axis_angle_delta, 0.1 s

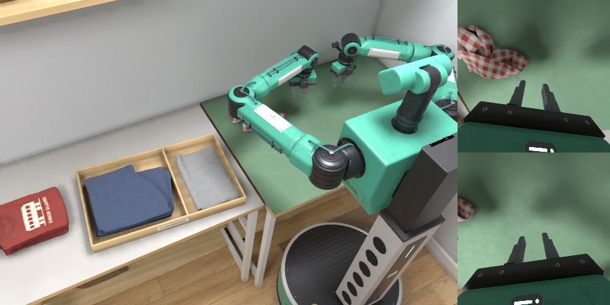R 564 -206 947, 2 0 -100, 11 -99 0, 36. L 585 -7 936, 3 -1 -100, -34 -94 0, 35. Base. Camera -495 904 2166, 57 -30 -76, -44 -90 3

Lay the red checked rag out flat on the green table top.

right position: 0.2 4.3 -1.2; rotation: -0.12 -0.31 0.94 3.2
left position: 1.6 4.4 -0.4; rotation: -0.15 -0.64 0.75 2.6
base: 0.0 0.0 0.0
